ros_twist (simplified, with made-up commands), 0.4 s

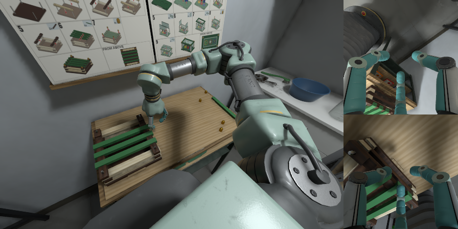R 457 -199 264, 6 0 -100, -97 -25 -6, 41, tips 0 -28 146, 25 14 147, -24 14 146. L 300 403 297, 0 -1 -100, 29 96 -1, 49, tips 0 33 147, 28 -17 146, -28 -16 147. Base. Head -34 46. Camera 92 -44 713, 57 -40 -72, -57 -82 0

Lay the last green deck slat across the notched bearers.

right_twist: {linear: {x: -0.033, y: -0.225, z: -0.026}, angular: {x: -0.02, y: 0.01, z: 0.54}}
right_gripper: {position: 0.041}
right_thumb: {thumb_x: 0.000, thumb_y: 0.000, thumb_z: 0.000}
right_index: {index_x: 0.000, index_y: 0.000, index_z: 0.000}
right_middle: {middle_x: 0.000, middle_y: 0.000, middle_z: 0.000}
left_twist: {linear: {x: 0.000, y: 0.000, z: 0.000}, angular: {x: 0.00, y: 0.00, z: 0.00}}
left_gripper: {position: 0.049}
left_thumb: {thumb_x: 0.000, thumb_y: 0.000, thumb_z: 0.000}
left_index: {index_x: 0.000, index_y: 0.000, index_z: 0.000}
left_middle: {middle_x: 0.000, middle_y: 0.000, middle_z: 0.000}
cmd_vel: {linear: {x: 0.000, y: 0.000}, angular: {z: 0.000}}
head: {pan: 0.00, tilt: 0.00}
